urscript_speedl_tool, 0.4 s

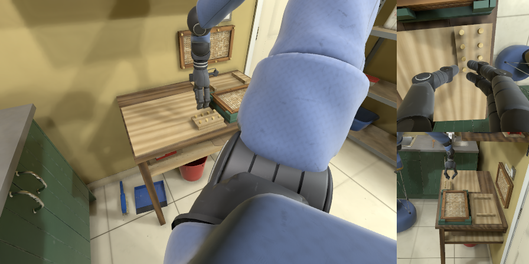R 9 469 728, 0 100 0, 31 0 -95, 16, tips 0 -20 177, 15 18 178, -15 19 178. Base. Head -63 42. Camera 582, 0 67 74, 100 0 0

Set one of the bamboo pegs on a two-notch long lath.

speedl(in_tool([-0.074, 0.015, 0.064, 0.00, 0.00, -0.32]), a=5)
rq_move(226)
set_thumb([0.000, 0.000, 0.000])
set_index([0.000, 0.000, 0.000])
set_middle([0.000, 0.000, 0.000])
set_base([0.000, 0.000, 0.000])
set_head([0.00, 0.00])
